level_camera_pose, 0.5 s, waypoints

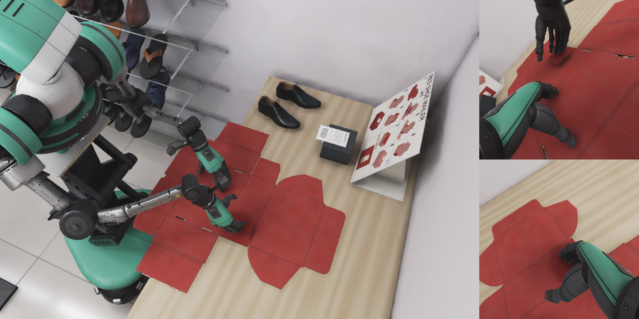R 6 1112 631, 49 68 55, 31 45 -84, 76, tips 15 1 124, 21 92 126, 4 93 125, -13 92 122, -28 94 107. L -94 1157 786, 2 100 -2, -72 3 69, 96, tips 16 9 124, 21 -105 124, 3 -103 124, -13 -107 121, -28 -103 103. Base. Camera 1952, 1 80 60, 100 -1 0
R501778408549568555531545416076t500500500i500500500m500500500r500500500l500500500 L477789446502600498428503569096t500500500i500500500m500500500r500500500l500500500 B500500500

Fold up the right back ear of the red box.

R498770396559546566526567431076t500501500m500499500r500500499l500501500 L476793447499600500428500570096t499502499m501499502l500499499 B501500500
